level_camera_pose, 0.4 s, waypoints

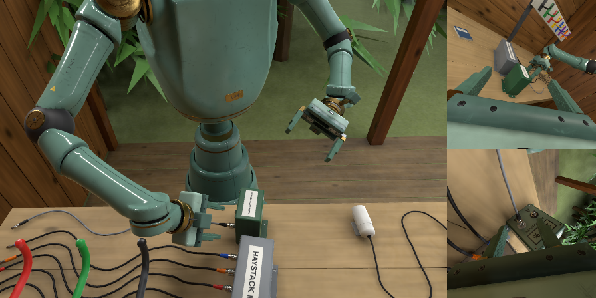R -45 611 404, 55 74 38, 17 -55 82, 57. L 193 500 556, -57 12 -81, -77 -41 48, 110. Base. Camera 694, -3 68 74, 100 5 0
R489653351555574538517445582057 L548625389443512419423459548110 B500500500

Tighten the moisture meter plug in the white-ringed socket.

R481637353549586510519478596081
